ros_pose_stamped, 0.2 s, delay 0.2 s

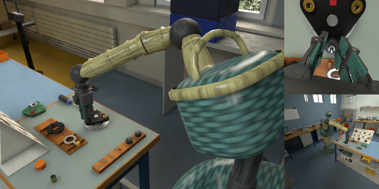R 824 -310 69, 0 -1 -100, -94 34 -1, 27. Base. Camera 6 331 805, 51 -68 -53, -81 -58 -3
pose: {position: {x: 0.8236, y: -0.3104, z: 0.0693}, orientation: {x: -0.576, y: 0.817, z: -0.004, w: 0.000}}
gripper: {position: 0.0266}
base: {forward: 0.0000, left: 0.0000, turn_left: 0.000}

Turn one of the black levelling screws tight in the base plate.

pose: {position: {x: 0.8225, y: -0.3098, z: 0.0692}, orientation: {x: -0.578, y: 0.816, z: -0.003, w: 0.000}}
gripper: {position: 0.0378}
